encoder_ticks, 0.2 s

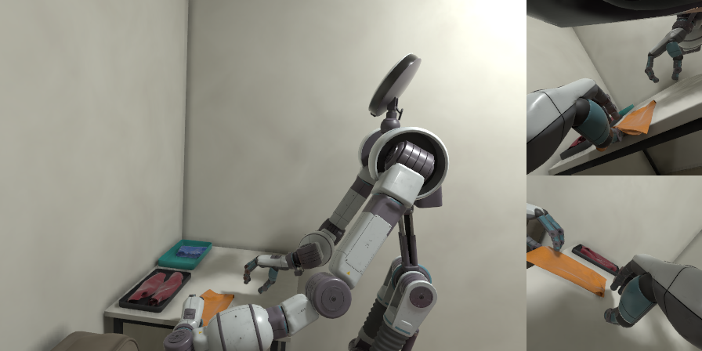R joints 35 21 -77 113 -35 -92 83, 512 77 73, 45 -6 -89, 88 -13 45, 44, tips 21 26 154, 30 90 155, 6 90 155. L joints 36 20 9 46 -76 96 76, 673 295 36, 20 -78 -59, -15 57 -81, 21, tips 22 -36 153, 30 -77 155, 6 -77 155. Torso joints 552. Base. Camera 293 1400 704, 16 -98 -14, -98 -17 6
2448,2282,1172,3336,1646,998,2988,44,21,26,154,30,90,155,6,90,155,2459,2279,2148,2570,1181,3142,2911,21,22,-36,153,30,-77,155,6,-77,155,552,0,0,2048

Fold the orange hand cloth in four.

2448,2282,1172,3336,1646,998,2988,44,21,26,154,30,90,155,6,90,155,2462,2275,2161,2564,1167,3149,2908,12,22,-41,153,30,-72,155,6,-72,155,553,0,0,2048
